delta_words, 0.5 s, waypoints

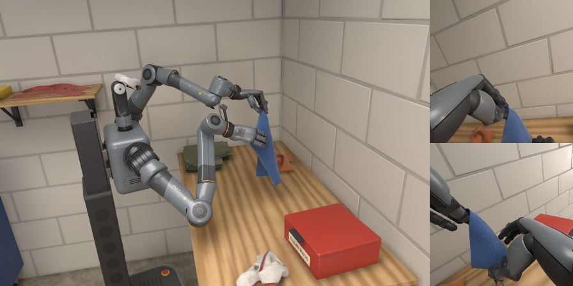R 144 515 1328, 48 57 66, 81 -1 -58, 59, tips 17 9 124, 27 85 125, 6 85 125, -16 85 121. L 183 417 1372, 48 86 -19, -80 34 -50, 0, tips 15 -37 124, 24 -51 125, 6 -52 126, -13 -47 121. Base. Camera 844, -2 37 93, 100 6 0

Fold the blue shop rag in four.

R right 2 down 2 away 2 tipaway 0 open 1t500500500i500500500m500500500r500500500 L right 0t508458477i498526487m500515492r499499500 B500500500
